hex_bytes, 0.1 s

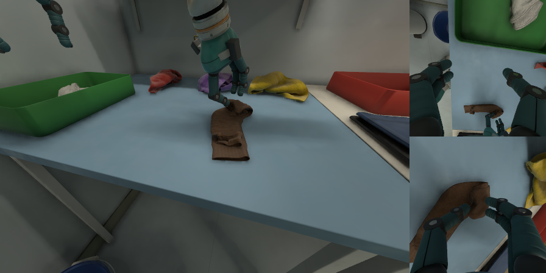R 69 118 349, 35 88 32, 66 -47 58, 26, tips 0 -22 145, 12 21 146, -12 21 147. L -300 0 293, 0 100 1, 17 -1 99, 90, tips 0 54 145, 12 -53 147, -12 -53 147. Base. Head -20 35. Camera 176, 0 58 81, 100 0 0

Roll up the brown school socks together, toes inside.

7FB83C7E28C17F47FBCA580080080080080080080080080080080080080080080048F800800800800800800800800800800800800800800
